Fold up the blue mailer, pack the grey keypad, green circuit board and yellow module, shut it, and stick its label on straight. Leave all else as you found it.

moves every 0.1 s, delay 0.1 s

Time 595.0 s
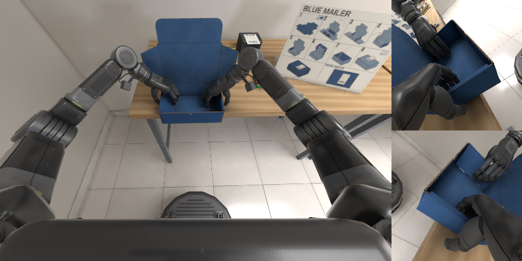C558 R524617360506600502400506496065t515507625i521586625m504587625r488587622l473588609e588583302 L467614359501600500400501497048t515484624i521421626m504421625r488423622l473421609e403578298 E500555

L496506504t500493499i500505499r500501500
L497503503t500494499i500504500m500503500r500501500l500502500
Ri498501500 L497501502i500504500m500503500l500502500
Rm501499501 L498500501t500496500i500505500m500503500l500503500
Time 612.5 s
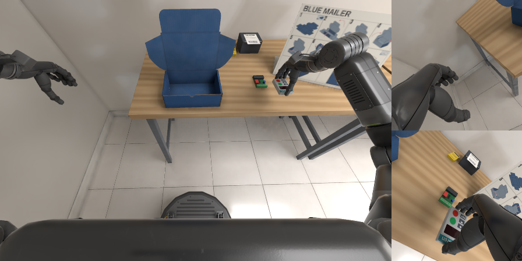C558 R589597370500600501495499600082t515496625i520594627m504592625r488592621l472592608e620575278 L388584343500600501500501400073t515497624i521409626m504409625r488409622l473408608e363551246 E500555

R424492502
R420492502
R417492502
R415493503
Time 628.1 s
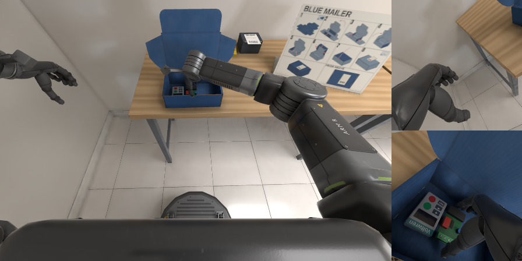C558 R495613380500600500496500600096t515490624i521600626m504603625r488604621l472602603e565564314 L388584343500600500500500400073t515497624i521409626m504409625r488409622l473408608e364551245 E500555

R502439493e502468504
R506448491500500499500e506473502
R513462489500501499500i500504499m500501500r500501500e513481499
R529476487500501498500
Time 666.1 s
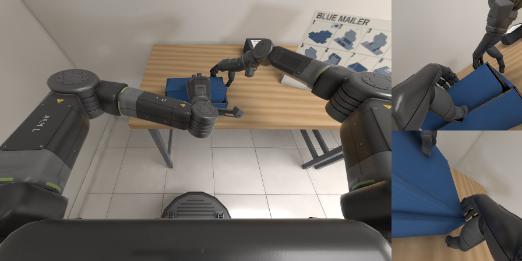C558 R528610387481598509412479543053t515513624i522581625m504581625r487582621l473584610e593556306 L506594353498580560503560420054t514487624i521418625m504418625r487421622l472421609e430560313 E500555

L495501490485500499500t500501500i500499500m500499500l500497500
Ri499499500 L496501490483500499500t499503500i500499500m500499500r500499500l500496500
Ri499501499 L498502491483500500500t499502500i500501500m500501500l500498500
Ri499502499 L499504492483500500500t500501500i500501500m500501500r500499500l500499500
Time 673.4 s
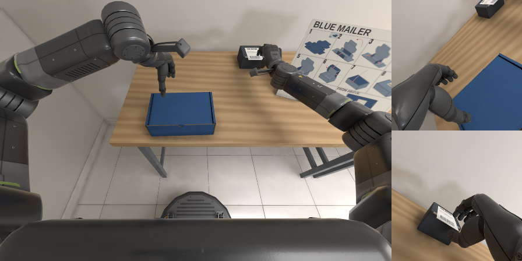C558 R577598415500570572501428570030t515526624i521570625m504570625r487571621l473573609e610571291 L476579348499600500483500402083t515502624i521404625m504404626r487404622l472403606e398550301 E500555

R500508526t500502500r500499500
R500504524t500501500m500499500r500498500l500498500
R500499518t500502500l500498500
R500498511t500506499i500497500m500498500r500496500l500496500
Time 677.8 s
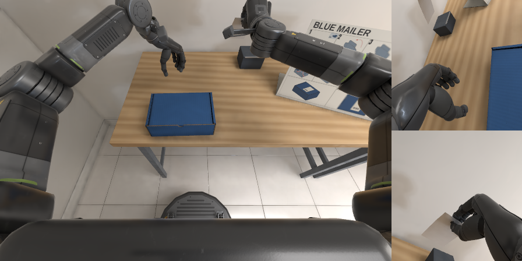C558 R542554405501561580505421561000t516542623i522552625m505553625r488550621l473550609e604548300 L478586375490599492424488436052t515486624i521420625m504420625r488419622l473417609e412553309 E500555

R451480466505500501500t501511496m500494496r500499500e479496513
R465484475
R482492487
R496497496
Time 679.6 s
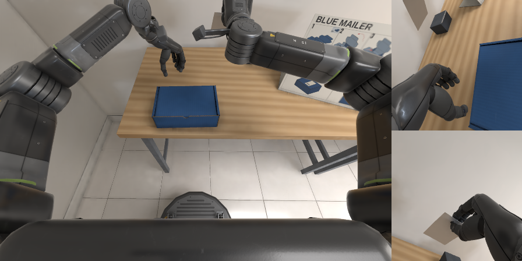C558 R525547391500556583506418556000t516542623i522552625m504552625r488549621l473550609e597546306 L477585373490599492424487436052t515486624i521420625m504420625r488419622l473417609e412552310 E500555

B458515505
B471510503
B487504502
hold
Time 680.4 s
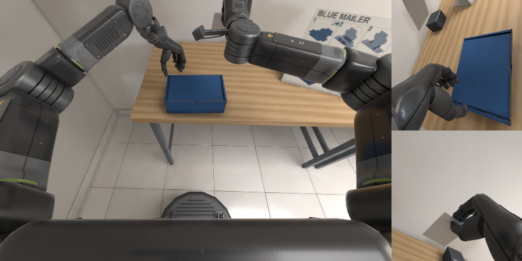C558 R525548393500556583506418556000t516542623i522552625m504552625r488549621l473550609e595546305 L478586375490599492424487436052t515486624i521420625m504420625r488419622l473417609e412553308 E500555

hold
hold
hold
hold
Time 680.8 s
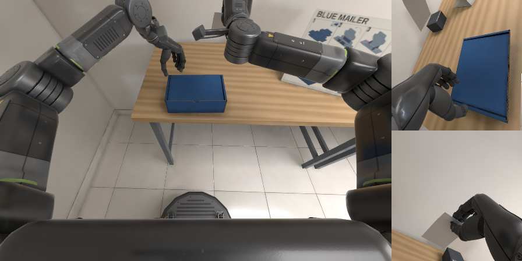C558 R525547393501556583506417556000t516542623i522552625m504552625r488549621l473550609e596546306 L478585375491599492424488436052t515486624i521420625m504420625r488419622l473417609e412553309 E500555

Rt501510496i498490495r500499500
R499500496 L500500498
R489512486 L499509500
R478527474 L499520503
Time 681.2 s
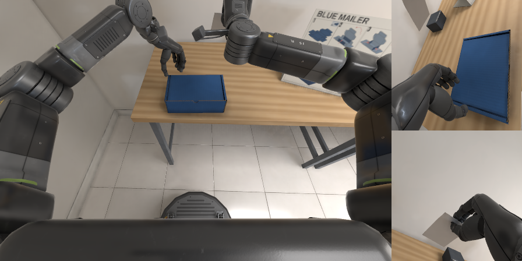C558 R525548392501556583506417556000t515542623i520552625m504552624r488548621l473550609e596546305 L478586375491599492424488436052t515486624i521420625m504420625r488419622l473417609e412553309 E500555

R467540463e483522508 L499519503
R464545458e478524509
R465545459e477527508
R470544464500499500500e476528506
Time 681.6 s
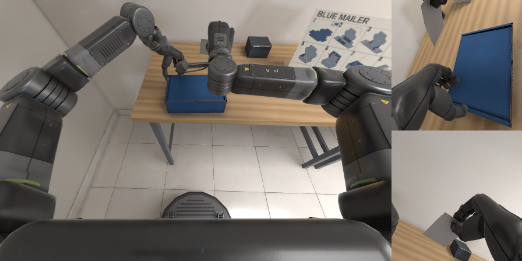C558 R512564378500556583506417556000t515542623i520552625m504552624r488548621l473550609e590554308 L478592376491599492424488436052t515486624i521420625m504420625r488419622l473417609e413556308 E500555

R480540477e482525503
R490536490e489520500
R498529497501500500500e495517498
R500523496e497513498
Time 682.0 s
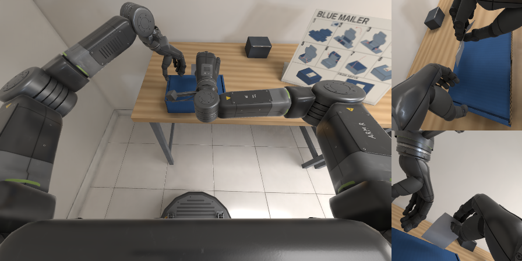C558 R505579371500556583506417556000t515542623i520552625m504552624r488548621l473550609e583564310 L478592376491599492424488436052t515486624i521420625m504420625r488419622l473417609e413556309 E500555

R501518490502500500500e498512498
R500515484503500500500e499511497
R500516482504500500500e498513497
R500516485504500500500t501508497i500492497m500496498r500499500
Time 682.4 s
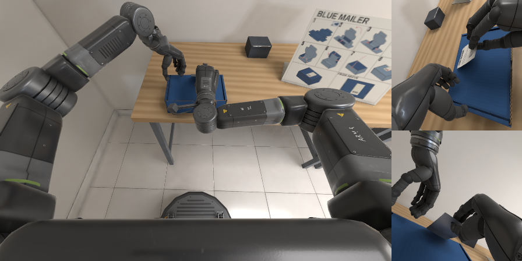C558 R505587366500553585506415553000t515542623i520552625m504552624r488548621l473550609e582569309 L478592376491599492424488436052t515486624i521420625m504420625r488419622l473417609e413556309 E500555

R501514490t500503499i500497499m500498499
R500509494502500500500t500499500i500501500m500501500r500501500
R501505497t500499500i500501500r500502500l500502500
Rt500501500i500499500r500501500l500501500
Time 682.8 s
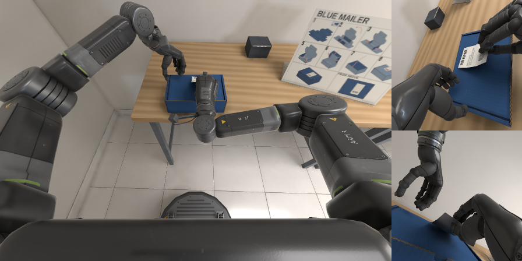C558 R505592363500550587506413550000t515540623i520553625m504553625r488548621l473550609e582573307 L478592376491599492424488436052t515486624i521420625m504420625r488419622l473417609e413556309 E500555

R501500500t500499500i500500499m500501500r500501500l500501500
Rt500497500i500503500m500503500r500504500l500503500 L500499499
R500500499t500495500i499505500m500504500l500504500
Rt500495500
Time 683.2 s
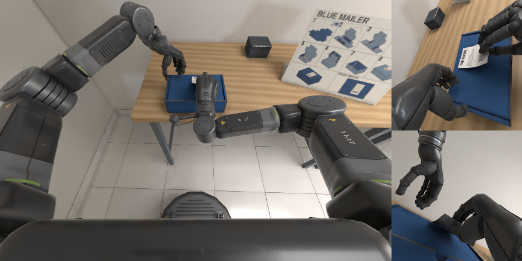C558 R505592363500550587506413550002t515538623i520555625m504555624r488551621l473553609e582574307 L478592376491599492424488436052t515486624i521420625m504420625r488419622l473417609e413556309 E500555

Ri500501500
Rt500497500i500502500m500502500r500503500l500502500
R501499499t501494500i501504500m500505500r500509500l500506500
Rt501493501r500509500l499510500
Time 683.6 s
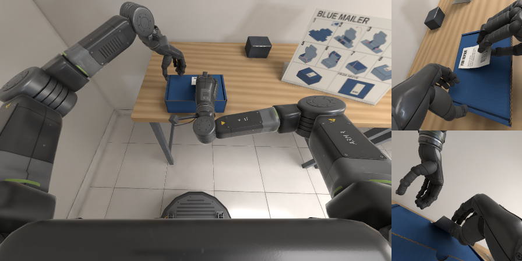C558 R505592363500550587506413550010t515534623i520559625m504558625r488555621l473556609e582574307 L478592376491599492424488436052t515486624i521420625m504420625r488419622l473417609e413556309 E500555

Rt500493501i501503501r500507501
Rm500502501
Rl500502500
hold
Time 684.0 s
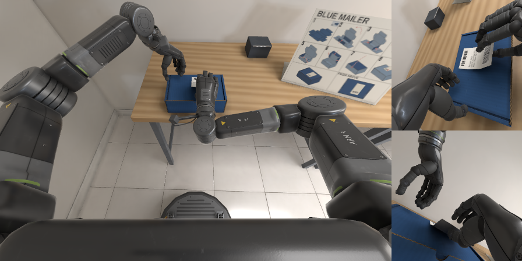C558 R505592363500550587506413550022t515526624i521563626m504563625r488563622l472565609e582574307 L478592376491599492424488436052t515486624i521420625m504420625r488419622l473417609e413556309 E500555

Rt500500501
Rt500501501i500501500
Rt500502501
Rt500503500
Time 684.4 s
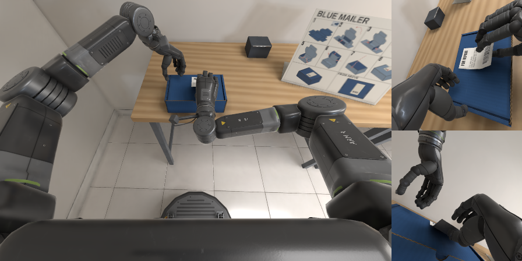C558 R505592363500550587506413550022t515526625i521563626m504563625r488563622l473566609e582574307 L478592376491599492424488436052t515486624i521420625m504420625r488419622l473417609e413556309 E500555

R500499499
Rt500502500
Rt500502500
Rt500502499
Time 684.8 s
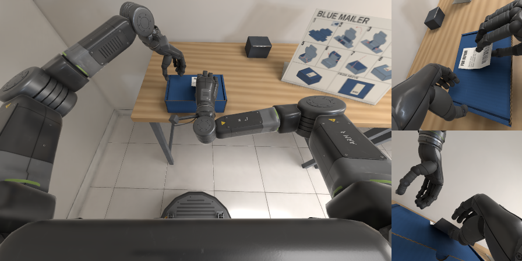C558 R505592363500550587506413550020t515529625i521563626m504563625r488563622l473566609e582574307 L478592376491599492424488436052t515486624i521420625m504420625r488419622l473417609e413556309 E500555

Rt500501499
hold
hold
R501499500500499499500 L512498494
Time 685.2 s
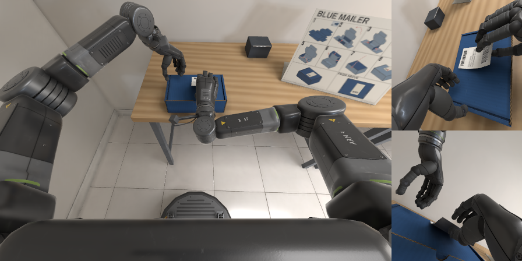C558 R505592363500550587506413550018t515530624i521563626m504563625r488563622l473566609e582574307 L478592376491599492424488436052t515486624i521420625m504420625r488419622l473417609e413556309 E500555

R501500500500498499500t500499500 L525498489
R502500501500498499500 L535498485
R502500500500498499500 L536499485
R501501500 L532499487
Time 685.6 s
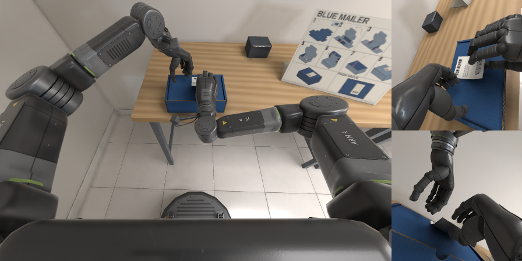C558 R506593364498550587504413550019t515529624i521563626m504563625r488563622l473566609e583573307 L487591372490599492424488436052t515486624i521420625m504420625r488419622l473417609e416556310 E500555

R500503499 L526500489
R500504498 L521501491e511497504
R500504497 L517502493
L512504495
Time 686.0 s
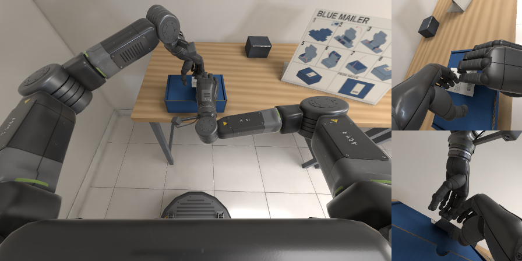C558 R506594364498550587503413550019t515529624i521563626m504563625r488563622l473566609e583574307 L497592368490599492424487436052t515486624i521420625m504420625r488419622l473417609e421556312 E500555

Rt499500500 L507508497
L502511498
L500512498
L500511499
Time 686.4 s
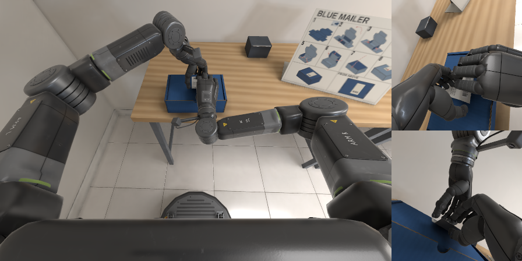C558 R506595363498550587503413550019t515529624i521563626m504563625r488563622l473566609e583574306 L500596368490599492424488436052t515486624i521420625m504420625r488419622l473417609e423557312 E500555

R500499499 L500510499
R500499499 L500508499
L499508498
Rt500502500 L499508498i500498500
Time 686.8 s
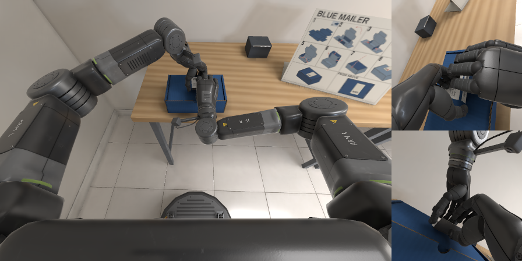C558 R506595364498550587503413550021t515528625i521563626m504563625r488563622l473566609e583574307 L500598368491599493424489436051t515486624i521421625m504421625r488419622l473417609e422559312 E500555

hold
Rt500503500 Lm500498501
Li501497501
Li501496501m500497501
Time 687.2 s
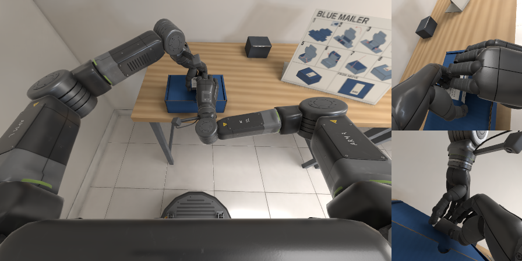C558 R506595364498550587503413550020t515529625i521563626m504563625r488563622l473566609e583574307 L500598368492599494424490436050t515486624i521422625m504421625r488419622l473417609e422559312 E500555

R500498497t500501499i500501500m500501500r500502500l500501500
R500497492t501500499e501496501 Li501495501
R500496488t501499499i500502500m500502500r500503500l500502500 Lm500496501
R500494486500500500500
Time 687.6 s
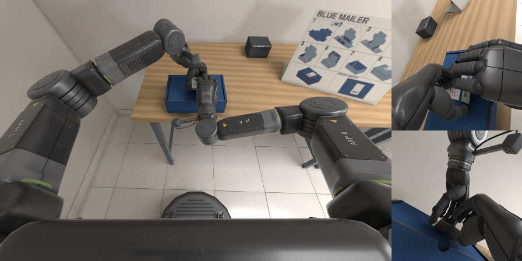C558 R506595362498550587503413550024t515525625i521564626m504564626r488565622l473567609e583574307 L500598368492599493424490436050t515486624i521422625m504421625r488419622l473417609e422559312 E500555

R500494486 Li500493501m500496502
Li499491501m500495502
Rt500507499
Rt499506499 Li498490500
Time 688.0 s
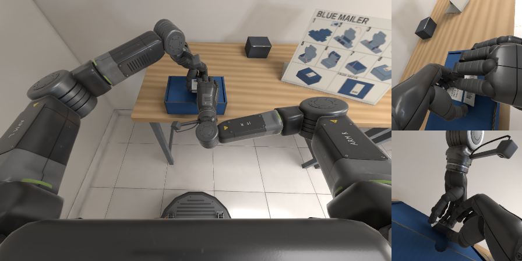C558 R506594359498550587503413550027t516524625i521566626m504565626r488567622l473568609e583574307 L500598368492599493423490437050t515486624i522423626m505421625r488419622l473417609e422559312 E500555

Lm499495501
Li499491500
hold
R500501501
R500501502
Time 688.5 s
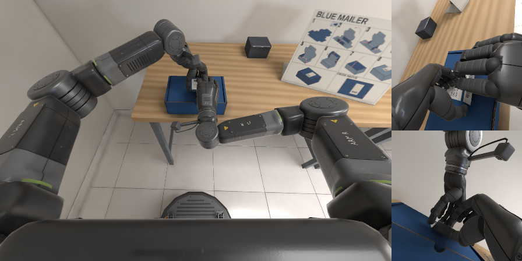C558 R506593359498550587503413550022t515528624i521566626m504565626r488567622l473568609e583574307 L500598368492599494423490436052t515486624i521420625m504420625r488419622l473417609e422559312 E500555

R500501502
hold
hold
R501490491495500500500t500499501i500501500m500501500l500501500 L499508510m499495502
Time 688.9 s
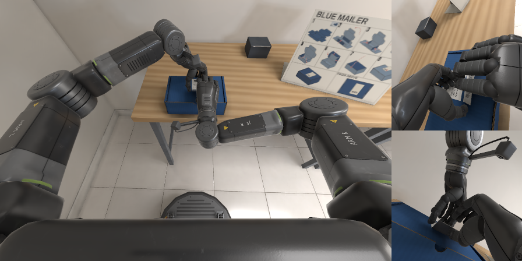C558 R506594360498550587503413550022t515528624i521566626m504565626r488567622l473568609e583574307 L500598368492599494423490436052t515486624i521420625m504420625r488419622l473417609e422559312 E500555

R502481484489499500500t500497501i500503500m500503500r500502500l500503500 L500508518
R509478484483497499500t500492500i500508500m500508500r500507500l500508500e517480499 L501508524
R519483490479495498500t500499500i500501500m500501500r500501500l500501500e529474494 L501508520i499493500
R533487495475492496500t500496500i500504500m500504500r500505500l500504500e548468484 L500509506
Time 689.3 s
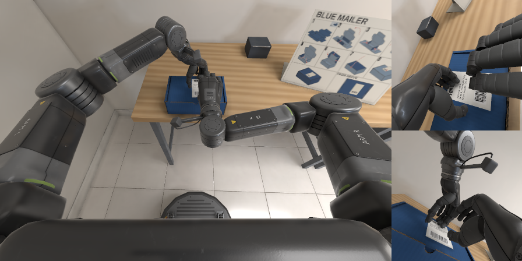C558 R508588354497563577501423563033t515523625i521571626m504571626r488571622l473573609e587571308 L501598375492599493423490437051t515486624i521420626m504421625r488419622l473417609e426559314 E500555

R544489498472490496500t500499500i500501500m500501500r500501499l500501500e560463472 L500509489
R551490500471489495500t500493500i500507500m500507500r500507500l500507500e562460463 L500509476m500493501
R552489501471490495500t500499500i500500499m500501500r500500499l500501500e554460460 L501509468i501494500
R554488504469492494500t500495500i500504500m500505500r500505500l500505500 L500510465
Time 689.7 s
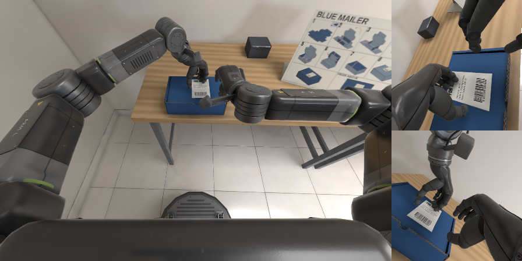C558 R525585352494588548486452586040t515519625i521575626m504574626r488575622l473577610e607557297 L501598370492600494424491436057t515486624i519413625m503416625r488419622l473417609e424559313 E500555

R553485509469494494500t500499500i500501500m500501500r500501500l500501500 L499509466i502502500m502500501
R550485512471494494500t500494500i500507500m500506500r500507500l500506500 L498509469i502505500m502501501
R542488511475495495500t500489500i500511500m500510500r500510500l500510500 L498509475i501506500m502503501
R525492506484497497500t501486500i500514500m500513500r500514500l500510499 L498508483i501506500m502504501
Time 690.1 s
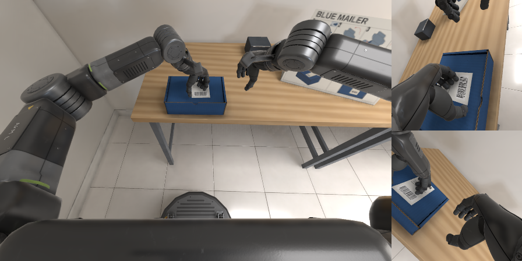C558 R545581355498599510476490597049t514515625i521579626m504579626r488579621l473582610e619544286 L501599360492600495424491435057t515487624i521414625m503414625r488419622l473417609e418561311 E500555

Li501506500m501504501
R500499498l500504499 L497508494i501507500m501504501
Rr500501500 Li500507500m501504501
Lm501505501
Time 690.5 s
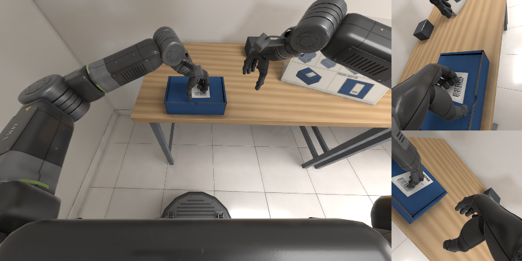C558 R550579355500600500474500597072t515503625i521591626m504590626r488591622l473589609e619542285 L501599357492600495424491436054t515487624i522419625m504416625r488419622l473417609e416561310 E500555

hold
Li500499500m501506501
R497499498 Li500498500m501506501
Lm500507501
Li499498500
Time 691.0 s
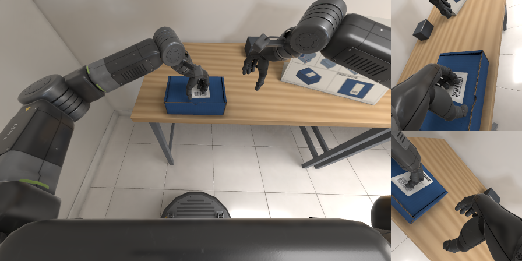C558 R550580355500600500474500597073t515503625i521591626m504590626r488591622l473591608e619542285 L501599357492600495424491436052t515487624i521421625m504418625r488419622l473417609e416561310 E500555

Lm500506501
Li500498501
R499499499
L497503497m500502501
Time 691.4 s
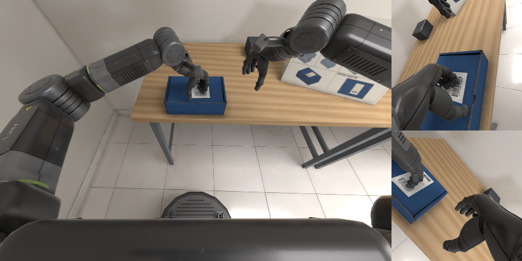C558 R550579355500600500474500597073t515503625i521591626m504590626r488591622l473591608e619542285 L501599357492600494424490436050t515486624i521421625m504422625r488419622l473417609e417561310 E500555

L497489497i500498500
L494476498499499501500t500503500i500496500m500497500r500498500l500498500
L486467499500495500500i500498500m500495500e490481499
L470470497501490500500m500494499r500498500l500498500e477483493
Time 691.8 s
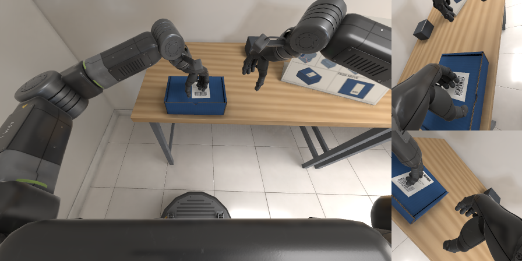C558 R550579355500600500474500597073t515503625i521591626m504590626r488591622l473591608e619542285 L500593356491599493425489435053t515488624i521417626m504422626r488418622l473416609e417559310 E500555

L448475496503483499500t500503500i500498500m500494499r500496500l500498500e458487482
L428479496504476497500r500497500l500497500
L415482496505471496500t500505500i500496500m500495500r500495500
L415484496504471497500t500503500m500497500r500497500l500498500
